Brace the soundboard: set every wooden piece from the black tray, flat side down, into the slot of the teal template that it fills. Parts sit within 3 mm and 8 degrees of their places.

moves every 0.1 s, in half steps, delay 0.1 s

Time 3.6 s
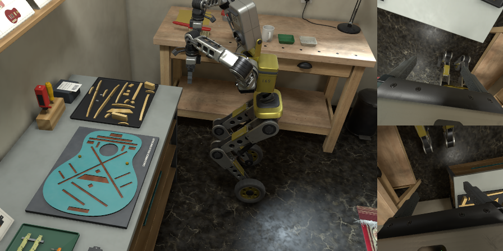C540 R515732714500600500490500401110e556693771 L507746642500600500510500599110e562703596

hold
R500496500 L500496500
R500488500e500488500 L500488500e500488500
R500478500e500476500 L500478500e500476500
R500470500e500466500 L500470500e500466500
R500460500e500462500 L500460500e500462500
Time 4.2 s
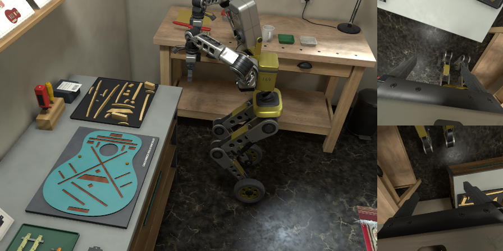C540 R515727714500600500490500401110e557688771 L507741642500600500510500599110e562698596

R500450500e499460498 L500450500e501458502
R500452500e499460498 L500452500e501458502
R500456500e499460498 L500456500e501458502
R500458500e499460498 L500458500e500460500
R500464500e500460500 L500462500e499462498
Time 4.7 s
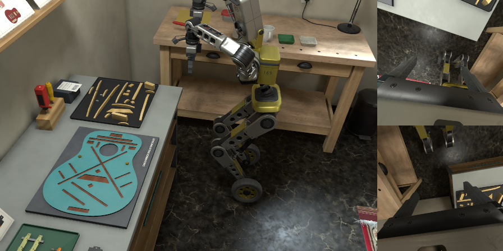C540 R515714714500600500490500401110e556677771 L507728642500600500510500599110e562687597

R500464500e500460500 L500464500e500460500
R500458500e500460500 L500460500e500460500
R500460500e500460500 L500460500e500460500
R500462500e500460500 L500460500e500460500
R500462500e500460500 L500462500e500460500
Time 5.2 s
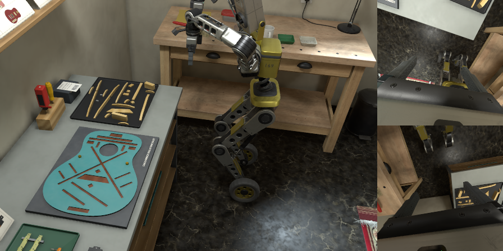C540 R515703714500600500490500401110e557666771 L507717642500600500510500599110e562676597

R500460500e500460500 L500462500e500460500
R500460500e500460500 L500462500e500460500
R500462500e500460500 L500462500e499460498
R500460500e500460500 L500460500e500460500
R500460500e500460500 L500460500e500460500
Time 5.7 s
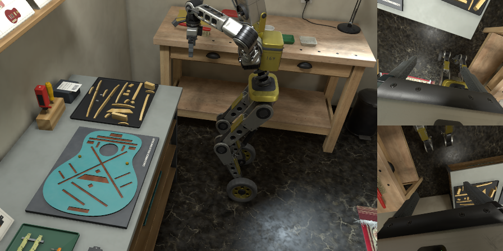C540 R515692714500600500490500401110e557654771 L507706642500600500510500599110e562665597

R500460500e500460500 L500460500e500460500
R500460500e500460500 L500460500e500460500
R500464500e500460500 L500462500e499462498
R500472500e499462503 L500470500e499464496
R500482500e500472504 L500482500e499474496
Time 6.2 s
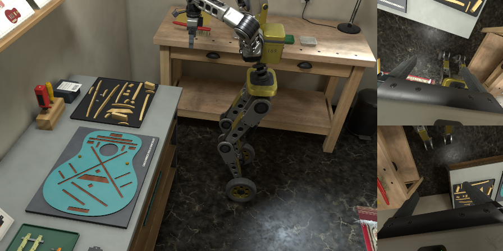C540 R515682714500600500490500401110e557643771 L507696642500600500510500599110e562654596

R500492500
hold
hold
hold
hold
B500500504
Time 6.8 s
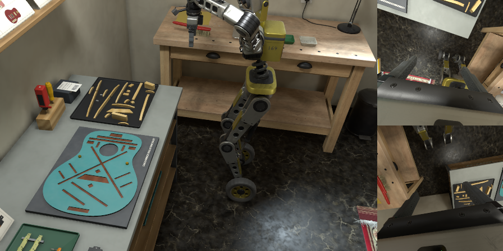C540 R515681714500600500490500401110e556642771 L507695642500600500510500599110e562653596

B500500510
B500500517
B500500524
B500500530
R499500498 B500500537
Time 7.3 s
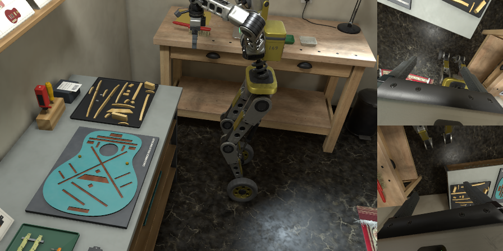C540 R514681708500600500497500400110e551642768 L512695635500600500503500600110e569653594

L502500499 B500500543
L501500497 B500500549
B500500554
B500500559
B500500564
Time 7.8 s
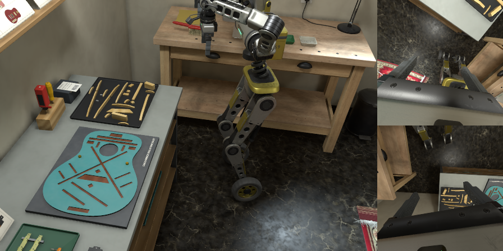C540 R514681691500600500517500401110e539642757 L526695619500600500483500599110e591653590

B500500569
B500500572
B500500575
B500500578
R502500499 L502500499 B500500580
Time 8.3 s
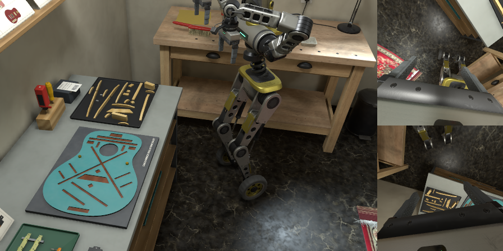C540 R519681668500600500544500410110e525642738 L551695602500600500456500590110e622653592

B500500581
B500500582
B500500582
B500500582
B500500581
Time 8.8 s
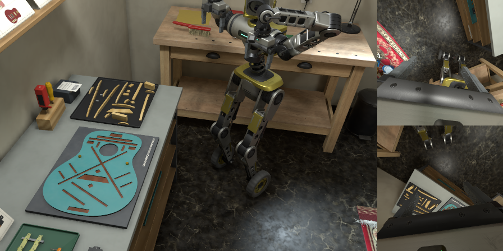C540 R533681644500600500570500428110e516642713 L584695592500600500430500572110e654653604

B500500580
B500500578
B500500575
B500500572
B500500568
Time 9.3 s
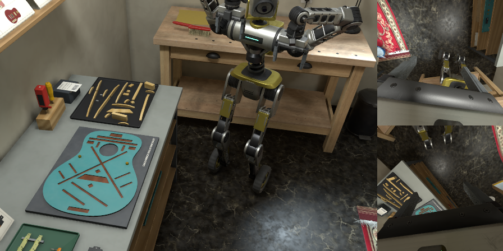C540 R552681627500600500588500452110e516642688 L617695592500600500412500548110e680653625

B500500564
L498498501 B500500559
B500500554
B500500548
B500500543
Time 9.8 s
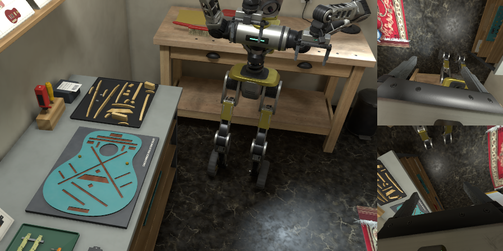C540 R569681619500600500596500472110e521642670 L639695599500600500404500528110e694653644

R498500501 B500500537
B500500530
B500500523
L497500499 B500500517
B500500510
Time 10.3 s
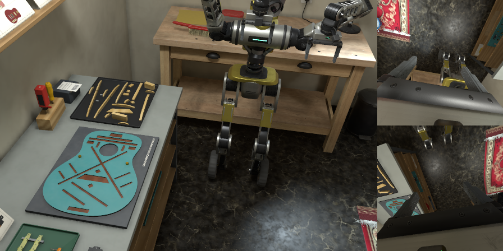C540 R578681616500600500599500483110e524642662 L650695604500600500401500517110e699653655

R497500499 B501500503
B506500496
B514500490
L499502496 B524500484
B533499479
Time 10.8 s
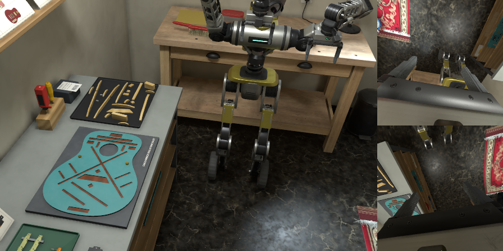C540 R575681611500600500598500481110e522642657 L647695597500600500402500519110e697653647

B540499474
B547499469
B553498465
R499500498 B559498461
L497500497 B563498458
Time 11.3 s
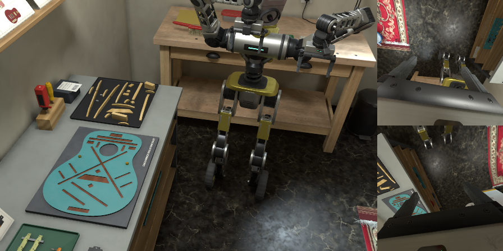C540 R558681588500600500595500469110e511642641 L628695565500600500405500531110e684652609

B565497457
B567497456
B568497455
B568497455
B566497456
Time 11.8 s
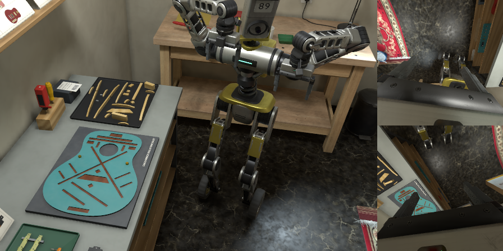C540 R530681561500600500588500453110e493642621 L595695526500600500412500547110e657652559

B563498458
B558498461
B553498464
B548498468
B541499473
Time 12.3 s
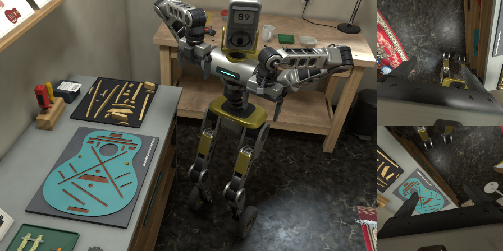C540 R503681542500600500580500440110e476642606 L562695498500600500420500559110e629652521

B533500479
L503500503 B524500484
B516500489
L503498503
hold
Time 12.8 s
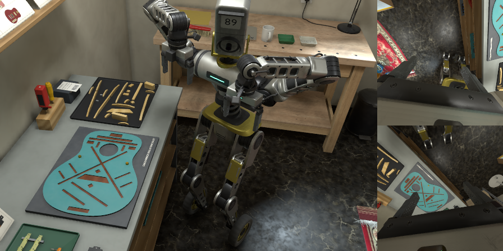C540 R492681535500600500577500436110e468642601 L548695488500600500423500564110e617652508

hold
hold
hold
hold
R502500499
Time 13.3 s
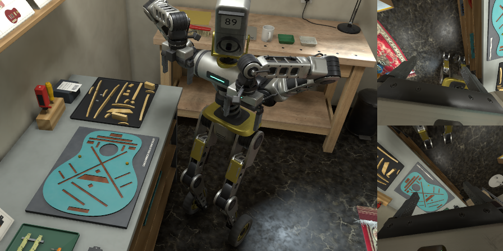C540 R493681535500600500577500436110e469642602 L549695489500600500423500564110e617653509

hold
hold
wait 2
R498500501
R492504501499500498500
R481510501500502496500e475514501
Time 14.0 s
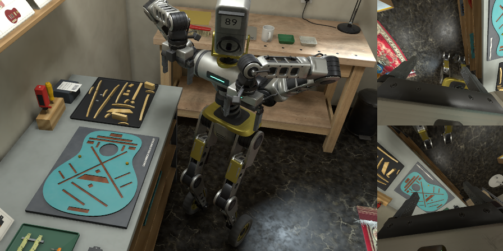C540 R492681535501600500577499436110e468642602 L549695489500600500423500564110e617653509

R468514502500504494500e460522503
R458520502498506490500e449530507
R448528503497508488500e440540511
R438536505497510488500e432550514
R429546506497512486500e428560520
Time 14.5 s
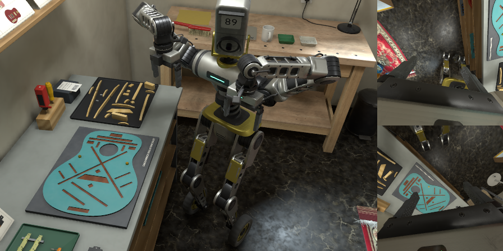C540 R480688536510599498572491431110e453652604 L549695489500600500423500564110e617653509

R421554512497516486500e427570527
R415564518497520486500e428580535
R411572524496524489500e432588546
R407580532496528491500e441592551
R407586543499530492500e451594562
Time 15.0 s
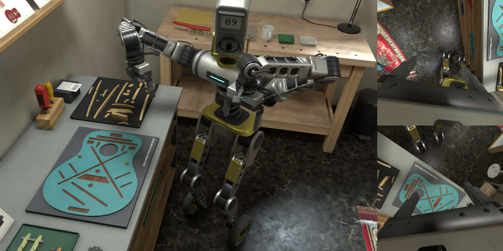C540 R456706542521597491555481419110e434675615 L549695489500600500423500564110e617653509

R407592554500534494500e464592572
R411594563503536497500e478586580
R417594573504536500500e490578583
R423590584506538504500e502568587
R431582592509538505500e512554586
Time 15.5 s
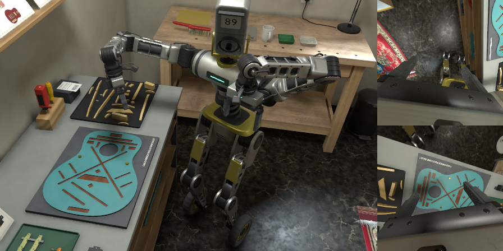C540 R432732561519597486524482405110e429698638 L549695489500600500423500564110e617653509

R438572595511536506500e519542583
R447564596513532510500e524530577
R457554592513528512500e527518569
R464542585513526512500e525510559
R472532577513522510500
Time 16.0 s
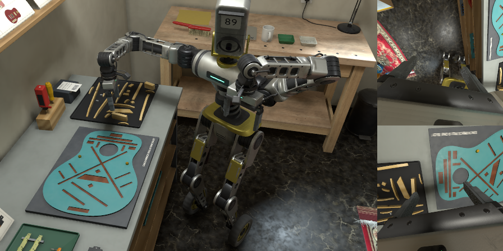C540 R418749586506600493495493400110e436705658 L549695489500600500423500564110e617653509

R478522564512516508500
R483514550509512507500
R492508533507508506500
R496504517503504503500
R498502505
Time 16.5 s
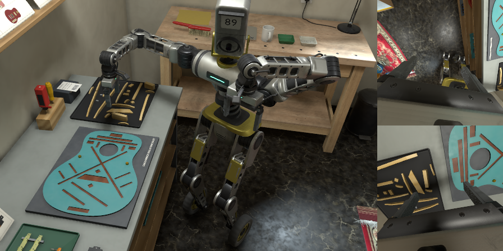C540 R414753598500600500485500401110e440705665 L549695489500600500423500564110e617653509

hold
hold
R501508525500504500500
R503518552500508500500
R505526573500512500500e545484553 Le500498500
R503530585500512500460
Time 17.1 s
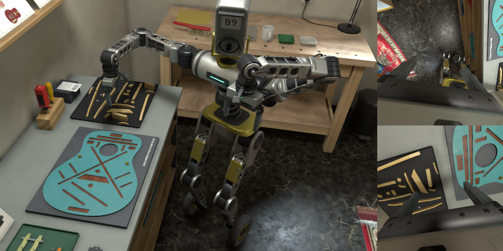C540 R415755606500600500480500402110e447704673 L549695489500600500423500564110e617653509

R504532593500512500460
R504534597500512500460
R506534597500512500460
R506534597502512499500
R504534597502512499500e555490530
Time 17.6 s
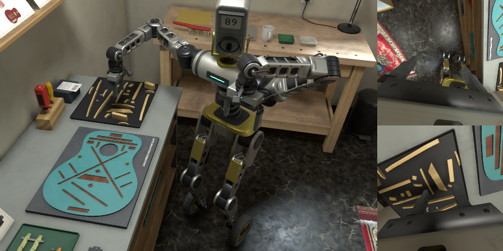C540 R416765632500600500469500405041e464697687 L549695489500600500423500564110e617652509

R504534597500512500500e556492528
R503534595500512500500e549492522
R506534597500512500500e546494519
R506534597500512500500e540496514
R504534597501512502500e532500511
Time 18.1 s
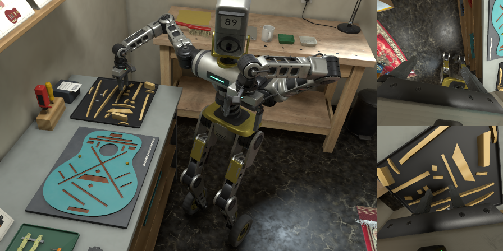C540 R417774659500600500458500409041e478696692 L549695489500600500423500564110e617653509

R503534595502512499500e525508509
R505534595500512500500
R504530593500512500500
R504526587503512501500
R504524569503510501500
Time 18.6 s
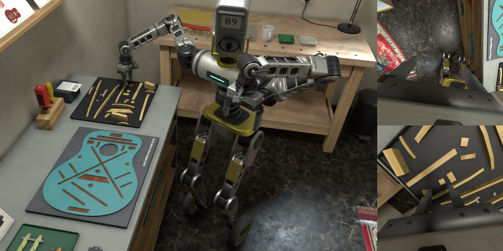C540 R418783685500600500448500415041e483698694 L549695489500600500423500564110e617652509

R503522552500510500500
R502512527
hold
R500500500
hold
R500504500
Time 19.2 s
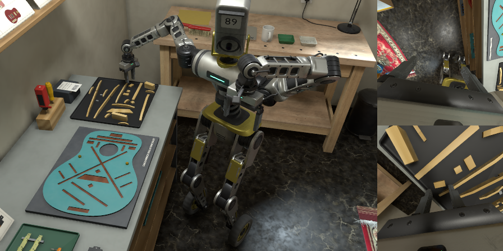C540 R419787695500600500443500418041e483699694 L549695489500600500423500564110e617652509

R502520499
R502538499500498500500e491522499
R502538499
R500526500
R501514502
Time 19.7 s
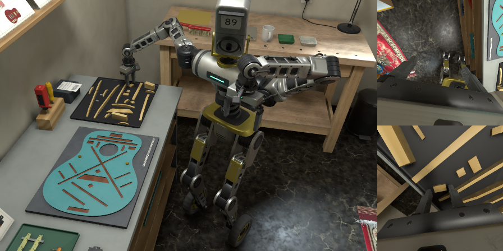C540 R419794695500600500444500417041e481703694 L549695489500600500423500564110e617653509

R500508500
hold
R500502500
R500500500500500500460
hold
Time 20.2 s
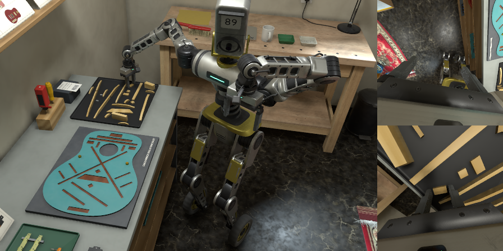C540 R419796695500600500444500417041e481703694 L549695489500600500423500564110e617653509

hold
hold
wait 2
R500482500
R500462496
R506452472500508500500
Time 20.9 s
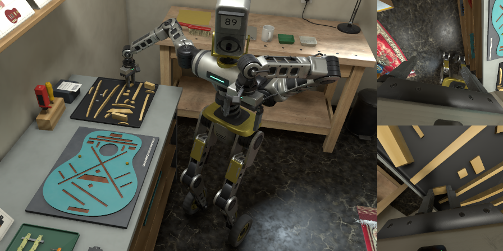C540 R419793695500600500444500417031e482701694 L549695489500600500423500564110e617653509

R509450447500516500500
R511458423500520500500e511476500
R513472407500524500500e504482499
R514488400500524500500e490486495
R515498395499524498500e476496494
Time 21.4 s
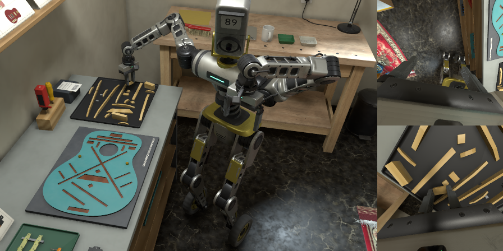C540 R422782676500600501431500428031e483695694 L549695489500600500423500564110e617653509

R515500395497524499500
R515500395498524501500
R515500395500524500500
R515500395500524500500e447516480
R515500395500524500500e444522477
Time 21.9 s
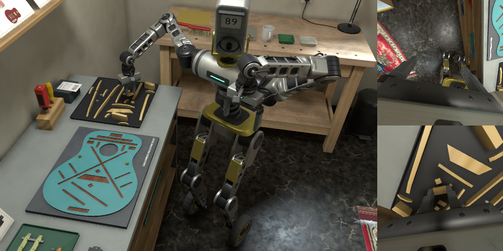C540 R426782647500600501416500445031e472696690 L549695489500600500423500564110e617652509

R515500395498524501500e440520472
R517500397499524498500e432522462
R515500395500524500500e429528457
R515500395500524500500e426530447
R515500395498524501500
